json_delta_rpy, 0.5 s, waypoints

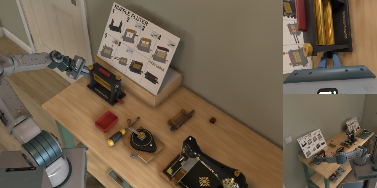R 643 -134 68, 22 -71 -67, -49 51 -71, 17. Base. Camera -594 -313 1305, 66 -4 -75, -6 -100 0

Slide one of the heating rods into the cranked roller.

{"arm": {"position": {"x": -0.3, "y": -0.4, "z": -0.3}, "grip": 0.29}, "base": {"forward": -0.1, "left": 0.0, "turn_left": 0.0}}
